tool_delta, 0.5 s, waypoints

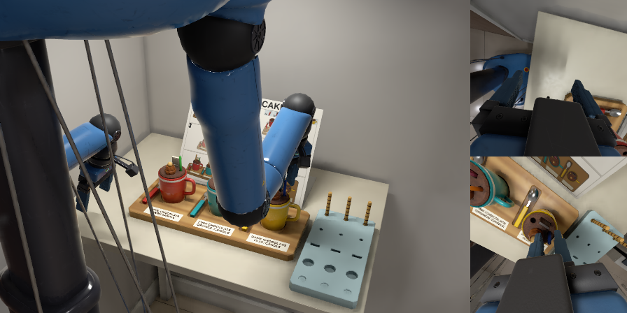R 149 683 1035, -5 99 13, 92 0 40, 23. L -358 741 1029, -26 96 10, 34 0 94, 94. Base. Camera 843, 1 51 86, 100 -3 0

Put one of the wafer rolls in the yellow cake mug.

R491530467499500508500 B500500500
